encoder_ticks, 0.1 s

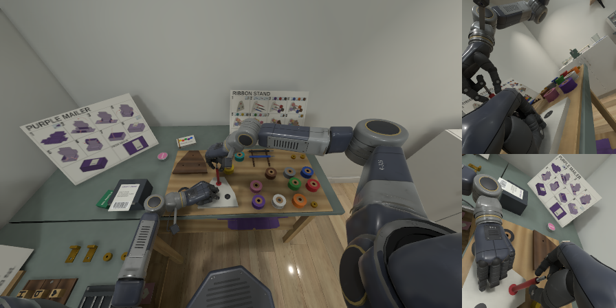R joints 32 88 -98 92 86 -45 2, 498 -14 140, 0 0 -100, 51 86 0, 7, tips 15 31 124, 15 63 125, 7 44 70, -10 41 64, -21 39 58. L joints 60 10 -68 84 87 -68 -87, 427 0 28, 17 -63 -76, -20 73 -65, 0, tips 21 -44 80, 17 -48 125, 6 -44 75, -10 -40 66, -23 -38 59. Torso joints 578. Base. Camera 109 -12 639, 67 -10 -73, -15 -99 0
2414,3044,931,3097,3028,1536,2067,7,15,31,124,15,63,125,7,44,70,-10,41,64,-21,39,58,2734,2160,1275,3008,3034,1276,1059,0,21,-44,80,17,-48,125,6,-44,75,-10,-40,66,-23,-38,59,578,0,0,2048

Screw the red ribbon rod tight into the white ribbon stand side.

2397,2976,1014,3000,3170,1424,1716,7,15,32,124,15,63,125,7,44,71,-10,41,66,-21,39,59,2725,2164,1274,2991,3032,1286,1050,0,21,-44,80,19,-36,119,6,-44,75,-10,-41,66,-23,-38,59,577,0,0,2048
